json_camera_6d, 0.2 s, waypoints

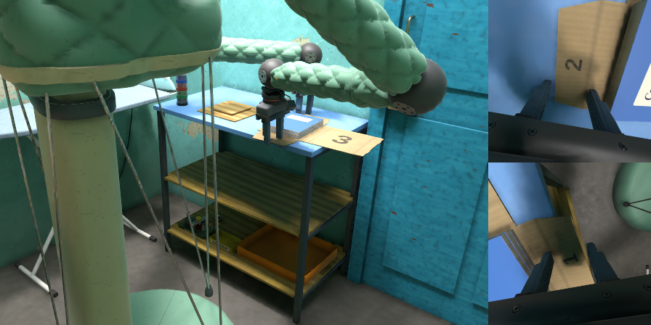R 92 -79 1455, 3 89 46, -68 35 -64, 50. L 219 -184 1696, -6 93 36, -68 23 -70, 53. Base. Camera 1215, 2 -91 -40
{"right": {"position": [0.092, -0.079, 1.455], "rotation": [0.733, 0.291, -0.615, -0.680, 0.354, -0.642], "gripper": 0.050}, "left": {"position": [0.219, -0.184, 1.696], "rotation": [0.733, 0.286, -0.617, -0.678, 0.232, -0.697], "gripper": 0.053}, "base": [0.000, 0.000, 0.000]}

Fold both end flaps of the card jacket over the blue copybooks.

{"right": {"position": [0.093, -0.077, 1.456], "rotation": [0.733, 0.292, -0.614, -0.680, 0.349, -0.645], "gripper": 0.050}, "left": {"position": [0.218, -0.181, 1.697], "rotation": [0.733, 0.285, -0.618, -0.678, 0.226, -0.700], "gripper": 0.054}, "base": [0.000, 0.000, 0.000]}
